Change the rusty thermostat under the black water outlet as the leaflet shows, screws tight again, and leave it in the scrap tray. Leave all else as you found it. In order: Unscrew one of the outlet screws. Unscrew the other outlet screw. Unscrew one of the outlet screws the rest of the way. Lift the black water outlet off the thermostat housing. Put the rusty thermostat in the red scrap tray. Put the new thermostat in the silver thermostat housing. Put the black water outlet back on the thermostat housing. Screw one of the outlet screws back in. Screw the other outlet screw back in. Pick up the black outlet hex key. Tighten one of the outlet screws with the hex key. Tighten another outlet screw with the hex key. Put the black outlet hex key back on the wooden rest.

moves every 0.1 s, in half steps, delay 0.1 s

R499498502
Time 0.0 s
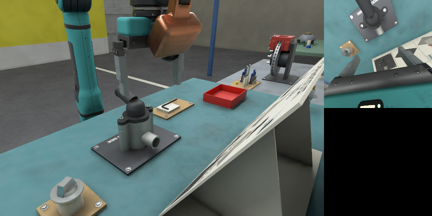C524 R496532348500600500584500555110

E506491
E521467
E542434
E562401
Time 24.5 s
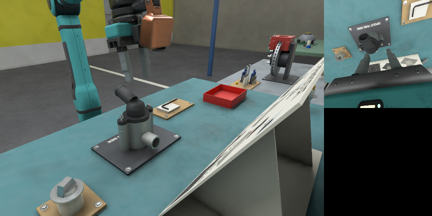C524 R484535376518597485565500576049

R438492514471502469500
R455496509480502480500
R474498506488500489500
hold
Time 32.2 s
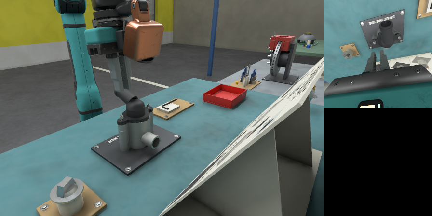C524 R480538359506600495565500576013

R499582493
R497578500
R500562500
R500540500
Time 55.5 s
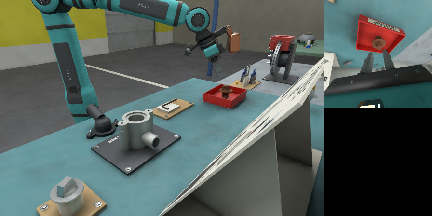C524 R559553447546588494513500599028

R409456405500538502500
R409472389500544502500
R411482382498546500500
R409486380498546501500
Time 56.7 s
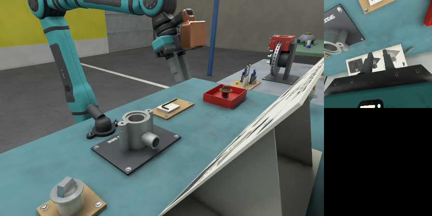C524 R517543395532589467574499567028

R406500381496548502500
R407500382494548501500
R406502381495548501500
R406502382496548500500
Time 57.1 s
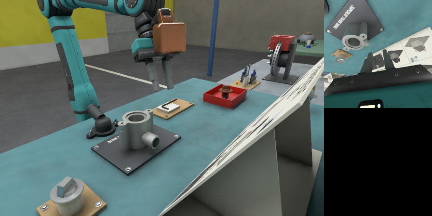C524 R501543373520589458590499543028

R405504383496548500500
R404506383496550501500
R404508384495550503500
R404510384495550503500
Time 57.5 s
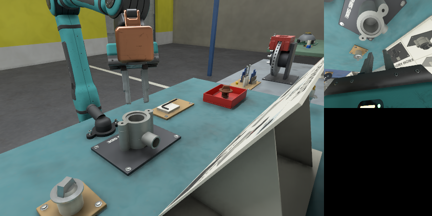C524 R485544354509588453599499517028

R402512386496550503500
R405514388494550502500
R409516392494546502500
R425526407494536500500
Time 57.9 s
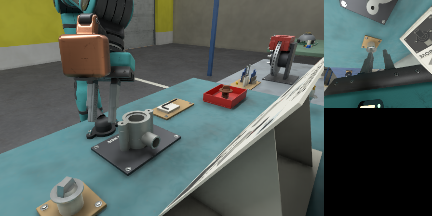C524 R470546335495587451599500489028

R445534425494526501500
R466536450
R483530469
R492520485
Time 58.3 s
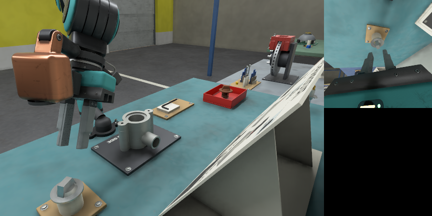C524 R461551323488586451597499475028

R497508495
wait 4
R501498502
R502498501
hold
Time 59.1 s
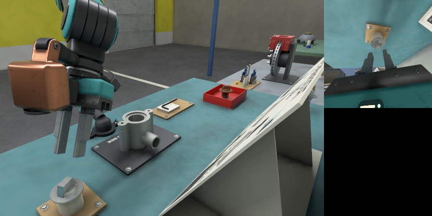C524 R461553322487586450597500475028

hold
hold
R498506499500502500500
R498516492
R496530485500504500500
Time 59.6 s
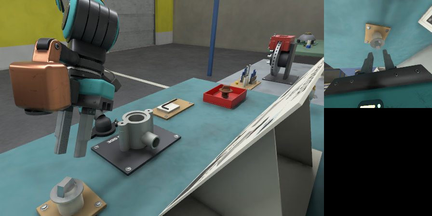C524 R461553322487586450597500475028

R494538477500504500500
R494540477
R492536479
R494526485
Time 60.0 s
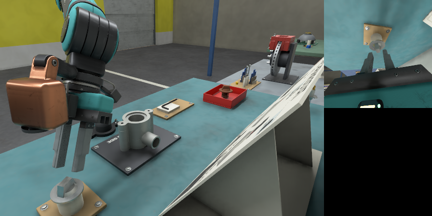C524 R461558319486586451596500473028

R495518489
R496512495
hold
hold
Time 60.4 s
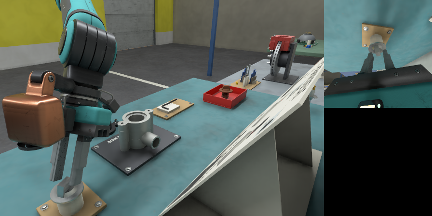C524 R460563316486586451596500472028

R501498502500500500472
hold
hold
hold
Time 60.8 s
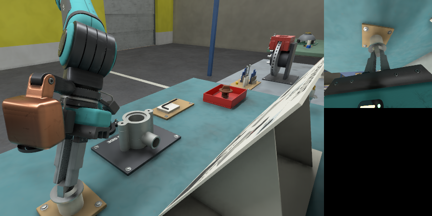C524 R460564316486586451596500472011

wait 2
R499484502
R499468502
R499438502
R501414504
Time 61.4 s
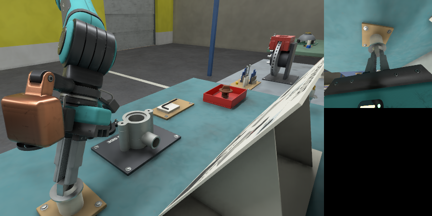C524 R460562316486586451596500472011

R509392518500504500500
R518388541500510500500
R534408575502518499500
R548438602502524499500
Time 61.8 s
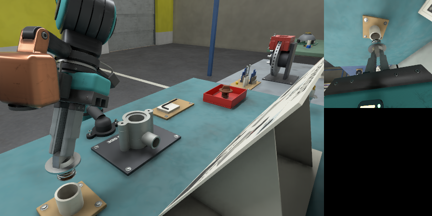C524 R461547318485586451596500471011

R556466623504530499500
R559482629504532499500
R561492633504532498500
R562498632504532498500
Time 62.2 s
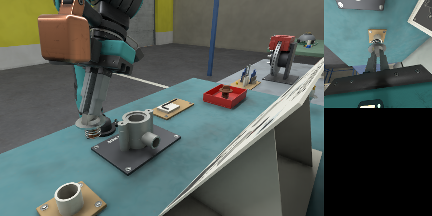C524 R469539336478586455590500456011

R561500633501532502500
R557502627499530503500
R549518607498524504500
R536536580498518501500
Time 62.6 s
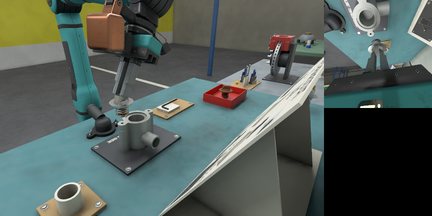C524 R479539357470586459581500441011

R521552547498512501500
R509558524
R502552509
R501540504
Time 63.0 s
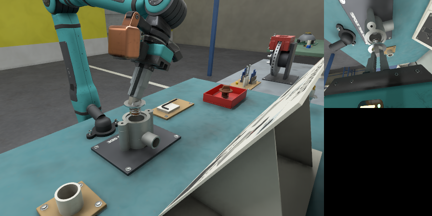C524 R484544367466586461576500435011

R500522503
hold
hold
hold
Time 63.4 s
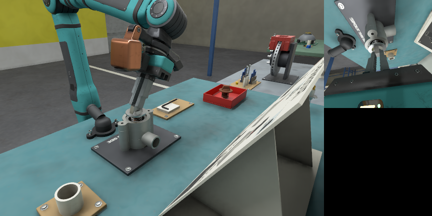C524 R484551368466586461576500434011

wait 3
R497498503
hold
hold
R497498500
hold
hold
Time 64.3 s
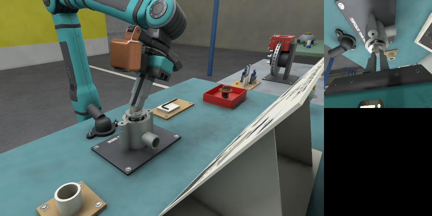C524 R484551368466586461576500434011

hold
R500502503
R500508503
R500512503
R498512501
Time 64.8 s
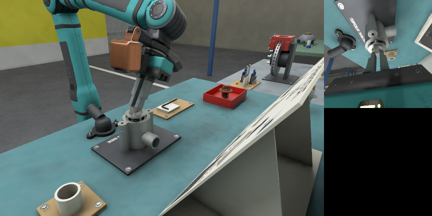C524 R484552368466586461576500434011

R498510501
R498508501
hold
R500502500
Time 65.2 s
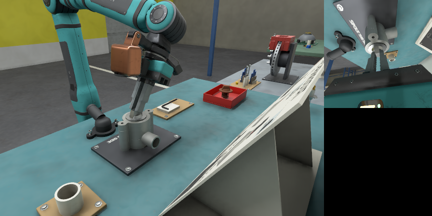C524 R484554368466586461576500434011

hold
hold
hold
R498498501500500500517
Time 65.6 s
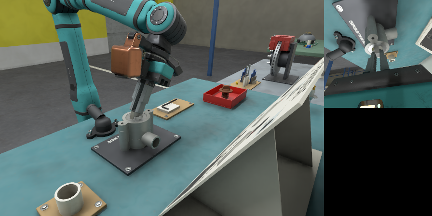C524 R484555367466586461576500434011

hold
hold
hold
R500496503
R501488504
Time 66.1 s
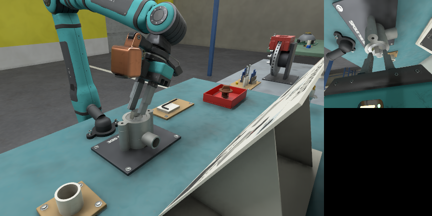C524 R484555367466586461576500434028

R502474509502498499500
R497450518503492497500
R488434529506480498506
R459444545513454497500
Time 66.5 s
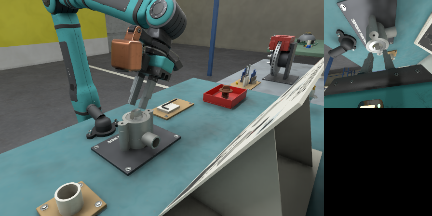C524 R484550369467586461577500436028

R428468557519428495504
R408488564520412494500
R401498565515406494504
R406500562510408492500
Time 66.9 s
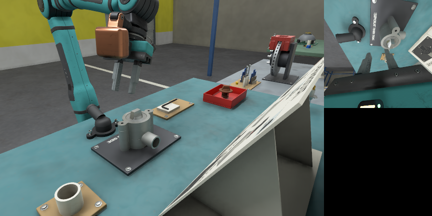C524 R473545378485591461596503471042

R411500560504412493500
R417500556499420494505
R427500550496428494500
R435500543495436495500
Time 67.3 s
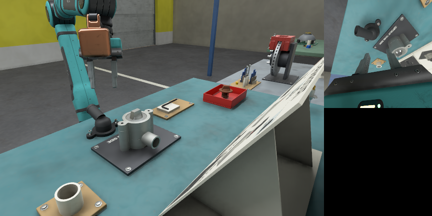C524 R459545387508592462598499519047

R441500539493440494500
R445502536491444495504
R450504533489448495500
R454508530489452496500
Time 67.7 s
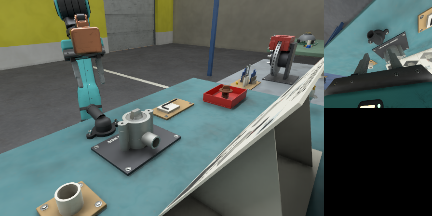C524 R449546394524590464586497551051

R455510528491454496500
R462518521490458497500
R481534507491468498500
R499546496494480497500
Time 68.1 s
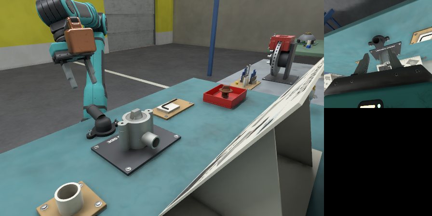C524 R442548398535587466570499571051

R507544490
R509532489500496500500
R506518492
R502508496
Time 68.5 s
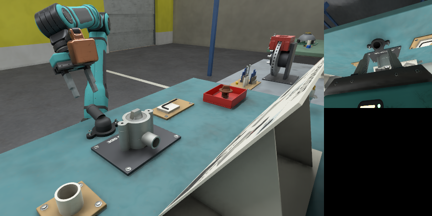C524 R443554397538586467565500576051

hold
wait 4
R500500497
hold
hold
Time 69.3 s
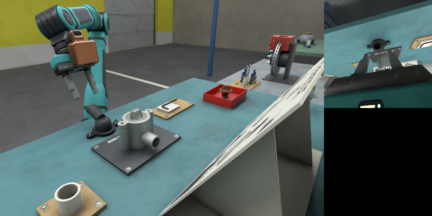C524 R443555397538587467565500576051

hold
R503508495
R508522491
R517542483
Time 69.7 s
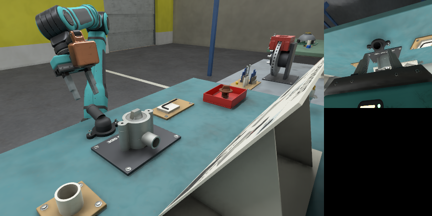C524 R444556396538587467565500576051

R524558476500502500500
R528562474
R526558475
R521546482
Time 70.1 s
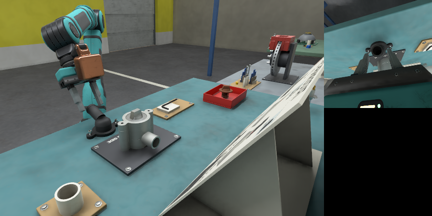C524 R448565393537587467566500575051

R514532488
R508518493
hold
hold
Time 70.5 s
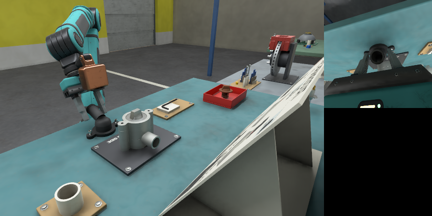C524 R450570391537587467566500575051

R500500500500500500460
R500498500500500500460
R500498500500500500460
R499498498500500500490
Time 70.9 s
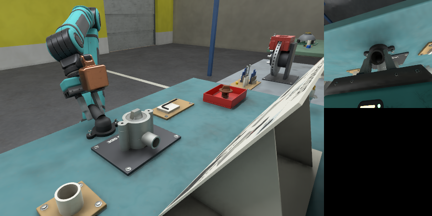C524 R450570391537587467566500575031

R499498498500500500490
R499498498500500500490
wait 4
R498488501
R498472501
R500442500
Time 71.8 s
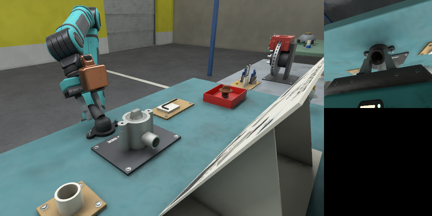C524 R450570390537587467566500575031

R500416500
R500390500
R502374499
R513370491
